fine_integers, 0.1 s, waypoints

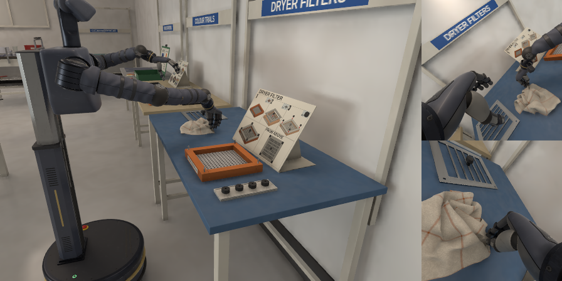R 704 66 896, 0 0 -100, 73 68 0, 0, tips 14 41 125, 21 53 126, 2 46 125, -12 47 122, -28 49 109. L 511 269 1163, 39 -19 -90, -81 39 -44, 80, tips 15 1 124, 21 -94 125, 4 -94 125, -13 -94 121, -27 -94 107. Base. Camera 265 -1396 1388, 27 90 -36, 96 -28 0
70372,6611,89629,12518,28782,-8,0,1409,4076,12472,2130,5290,12620,246,4612,12512,-1241,4687,12189,-2767,4888,10943,51124,26882,116288,-15164,24146,-5551,8003,1512,97,12432,2089,-9402,12548,414,-9409,12517,-1286,-9449,12123,-2706,-9400,10739,0,0,0

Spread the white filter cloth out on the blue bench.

70254,6612,93016,12533,28835,33,48,1927,7361,10861,1927,3317,11721,463,3801,12048,-1245,4795,12197,-2754,4932,10934,51100,26931,116230,-15091,24205,-5547,7878,1535,88,12413,2090,-9386,12546,431,-9389,12498,-1290,-9454,12119,-2736,-9556,10718,-4,1,2
